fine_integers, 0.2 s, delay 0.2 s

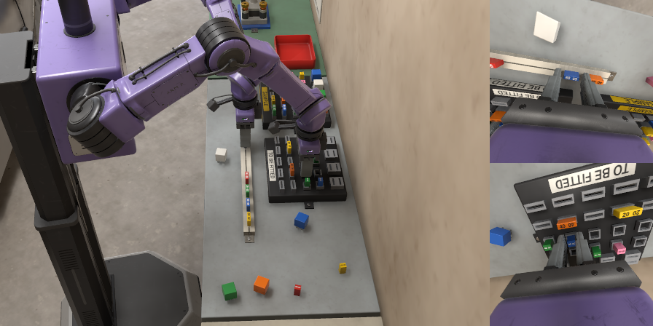R 552 -136 919, 0 0 -100, 19 98 0, 21. L 425 34 906, 0 0 -100, 18 98 0, 39. Base. Camera 176 -1152 1987, 15 70 -70, 98 -21 -1
55178,-13605,91881,2931,31272,-8,2067,42454,3404,90568,2898,31276,-17,3867,0,0,0

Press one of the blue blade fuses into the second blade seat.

53735,-14677,95980,2936,31284,-18,2067,42548,3422,89580,2879,31272,-39,0,3,0,0
